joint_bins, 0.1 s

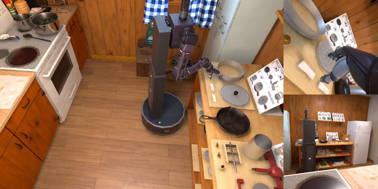R joints -16 11 -15 125 -32 -73 24, 368 -200 124, 9 -37 -92, 97 -16 16, 62, tips 13 2 105, 18 76 105, 3 77 105, -10 78 102, -24 79 90. Torso joints 803. Base. Camera -433 -1298 1352, 9 63 -77, 99 -13 0

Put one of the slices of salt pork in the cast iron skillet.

132 125 128 117 127 130 130 137 128 131 128 128 125 128 128 126 128 128 126 128 128 124 128 128 128 128 128
